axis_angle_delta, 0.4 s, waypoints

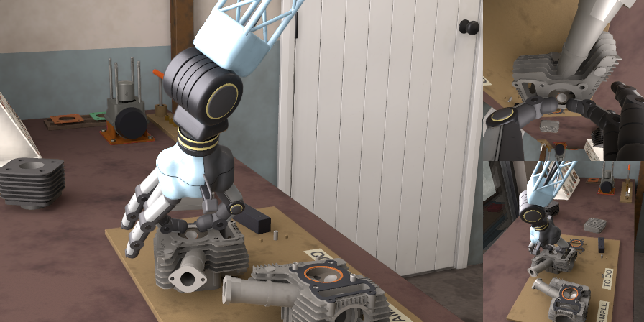R 748 112 95, 12 -40 -91, 96 28 0, 13, tips 0 -22 158, 30 94 176, 0 14 160, -30 95 176. Camera 621 1205 540, 4 -96 -29, -100 -4 1

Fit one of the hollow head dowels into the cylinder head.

position: 0.0 0.0 0.1; rotation: -0.03 0.01 -1.00 0.5; gripper: 2.0; thumb: 0.0 -0.1 0.0; index: 0.0 2.2 -1.2; middle: 0.0 0.5 0.0; ring: 0.0 2.5 -1.6
